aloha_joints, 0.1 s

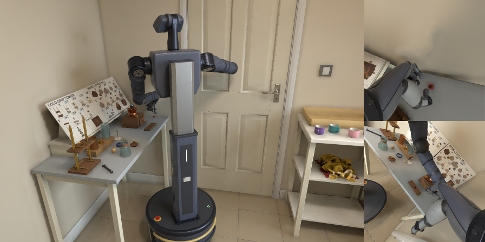R joints 61 60 -71 133 82 -58 -11, 360 -111 1047, 0 0 -100, 18 98 0, 96, tips 15 -12 123, 21 106 124, 4 106 125, -13 107 122, -28 104 102. L joints 37 -1 -44 54 -8 -61 59, 637 45 798, 0 0 -100, -97 -24 0, 18, tips 17 -24 107, 17 -69 107, 7 -44 74, -10 -40 66, -21 -39 60. Torso joints 805. Base. Camera -1469 415 1541, 89 -27 -36, -30 -95 -3
[0.638, -0.018, -0.775, 0.939, -0.131, -1.059, 1.038, 0.18, 0.017, -0.024, 0.107, 0.017, -0.069, 0.107, 0.007, -0.044, 0.074, -0.010, -0.040, 0.066, -0.021, -0.039, 0.060, 1.059, 1.042, -1.239, 2.318, 1.427, -1.019, -0.200, 1.00, 0.015, -0.012, 0.123, 0.021, 0.106, 0.124, 0.004, 0.106, 0.125, -0.013, 0.107, 0.122, -0.028, 0.104, 0.102, 0.805, 0.000, 0.000, 0.000]

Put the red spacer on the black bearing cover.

[0.638, -0.022, -0.776, 0.919, -0.135, -1.042, 1.043, 0.18, 0.017, -0.024, 0.107, 0.017, -0.070, 0.107, 0.007, -0.044, 0.074, -0.010, -0.040, 0.066, -0.021, -0.039, 0.059, 1.059, 1.042, -1.239, 2.318, 1.427, -1.019, -0.201, 1.00, 0.015, -0.012, 0.123, 0.021, 0.106, 0.124, 0.004, 0.106, 0.125, -0.013, 0.107, 0.122, -0.028, 0.104, 0.102, 0.805, 0.000, 0.000, 0.000]
